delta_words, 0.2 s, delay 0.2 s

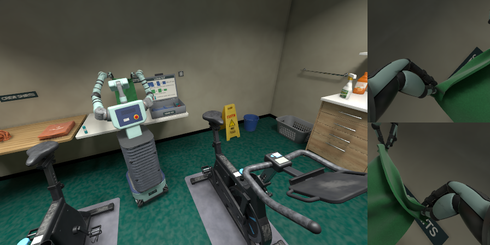R -717 346 2075, -51 72 47, -53 -69 49, 0, tips 11 33 104, 18 45 105, 2 44 107. L -936 311 2006, 4 72 69, -3 69 -72, 0, tips 11 -32 105, 19 -41 105, 2 -42 106. Base. Camera 822, -4 46 89, 100 8 0

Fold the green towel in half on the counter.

R right 5 down 6 near 15 tipnear 1 tipright 1t506533481i498479489m502484491 L right 5 down 6 near 15 tipnear 2t507464480i496523487m503512492 B500500500
